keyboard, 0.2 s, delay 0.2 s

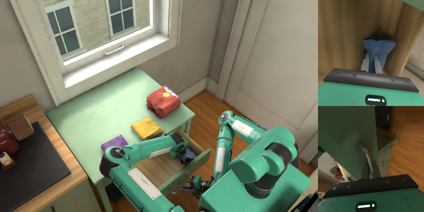R 126 1240 569, -80 52 30, 37 82 -44, 10. L 130 1225 753, 19 95 24, 75 -30 59, 12. Base. Camera 1912, 0 74 67, 100 -1 0

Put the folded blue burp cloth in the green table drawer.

R> x10 L> d4 r14 w4 i2 l3 x5
